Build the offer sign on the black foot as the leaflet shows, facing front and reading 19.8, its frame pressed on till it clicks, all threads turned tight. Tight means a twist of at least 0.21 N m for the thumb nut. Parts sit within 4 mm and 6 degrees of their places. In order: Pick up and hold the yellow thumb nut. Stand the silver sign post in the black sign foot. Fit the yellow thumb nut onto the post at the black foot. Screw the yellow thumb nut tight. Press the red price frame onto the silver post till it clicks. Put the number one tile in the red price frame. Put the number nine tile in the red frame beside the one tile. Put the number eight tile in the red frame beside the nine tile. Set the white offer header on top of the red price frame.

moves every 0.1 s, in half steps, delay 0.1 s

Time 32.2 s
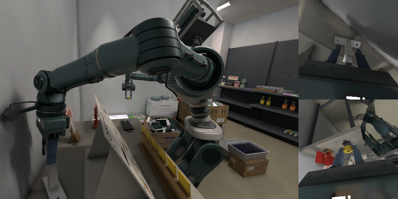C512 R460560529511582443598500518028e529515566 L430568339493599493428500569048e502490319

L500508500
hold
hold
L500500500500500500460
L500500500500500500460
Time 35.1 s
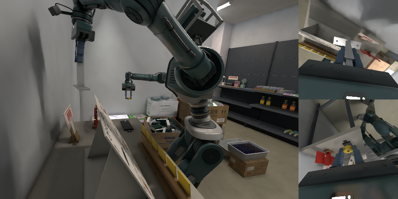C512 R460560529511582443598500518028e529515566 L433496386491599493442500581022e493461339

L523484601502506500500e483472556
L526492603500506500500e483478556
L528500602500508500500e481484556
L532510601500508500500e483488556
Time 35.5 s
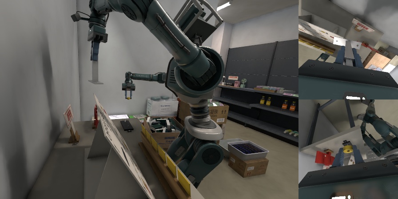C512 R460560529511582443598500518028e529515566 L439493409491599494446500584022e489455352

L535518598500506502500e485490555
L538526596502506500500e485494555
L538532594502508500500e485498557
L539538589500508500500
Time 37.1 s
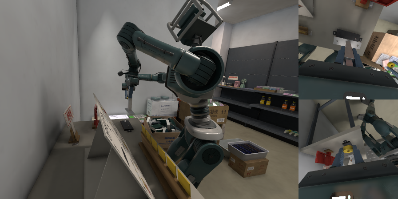C512 R460559529511582443598500518028e529515566 L471548470491599496463500593022e477467400

L505560503500502500500
L502532501500502500500
hold
hold
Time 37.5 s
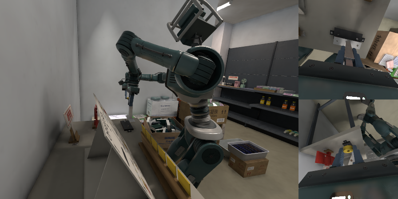C512 R460560529511582443598500518028e529515566 L472559471490599496465500594022e475474404

hold
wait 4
L498500499
L495500495
L492502494
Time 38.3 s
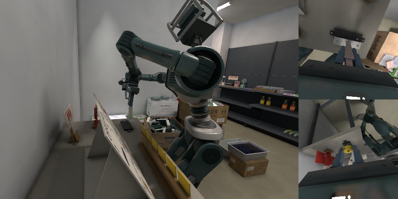C512 R460560529511582443598500518028e529515566 L471558471490599496465500594022e475474404

L490504494
L490504494
L491504496
L491502496
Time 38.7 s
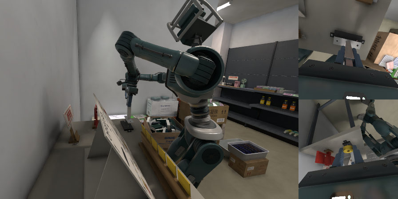C512 R460560529511582443598500518028e529515566 L469559470490599496465500594022e475475403

L491502496500500502500
L492502494
L492502494
L493504496
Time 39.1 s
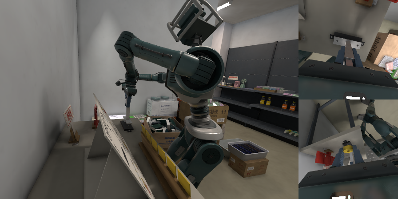C512 R460560529511582443598500518028e529515566 L467560469490599496465500594022e474475402

L496508499
L500510500
L500510500
L500510500
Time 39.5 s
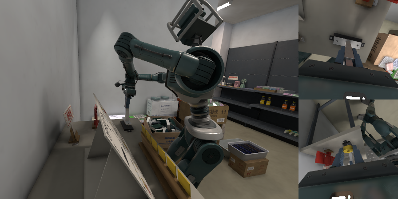C512 R460560529511582443598500518028e529515566 L466562468490599497465500594022e474476401

L500512500
L502512500
L502510500
L500510500
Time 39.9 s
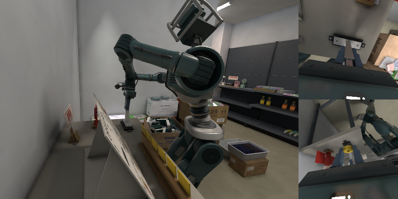C512 R460560529511582443598500518028e529515566 L466565468490599497464500593022e474478402

L500510500
L500510500
L500510500
hold
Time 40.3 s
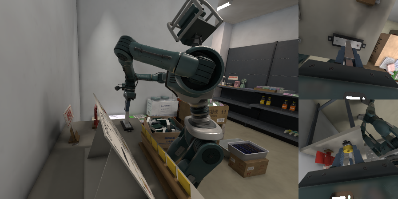C512 R460560529511582443598500518028e529515566 L466567468490599497465500594022e473479402

hold
L500500500500500500522
hold
hold
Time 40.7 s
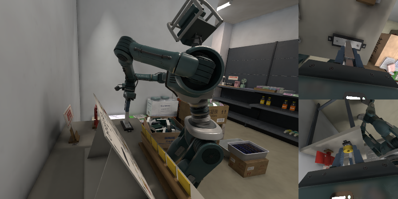C512 R460560529511582443598500518028e529515566 L466567468490599496465500594028e473480403

hold
hold
hold
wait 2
R501506481500498500500 L500474500
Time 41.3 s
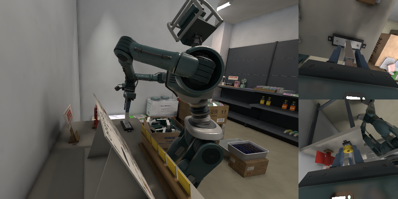C512 R460560529511582443598500518028e529515566 L466567468490599496465500594044e473480403

R502512458500496500500 L500446500
R503518431500494500500 L500422500
R505524412500492500500 L500408498500498500500e513450484
R507530403500490502500 L496410493500492500500e514450482
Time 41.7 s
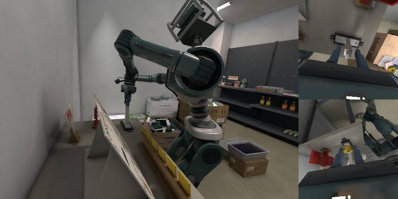C512 R461563517513582444598500522028e527517565 L466554468490599496464500593044e474474400

R508532401500490500500 L493420481500486500500e512456474
R506536402498490500500 L482428459500478498500
R506538402498490500500 L472436437500472498500
R506542408500492500500 L466446422500468500500
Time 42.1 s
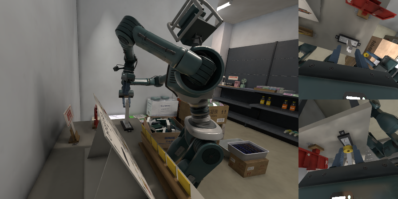C512 R462570498517582445596500529028e521523560 L464538464490599495455500589044e477464394

R505542420500492500500 L462454413500466500500
R503540446500494500500 L461462409500464500500
R501532471500496500500 L461468409498464500500e516482432
R501518489 L461472409498464500500e519484437
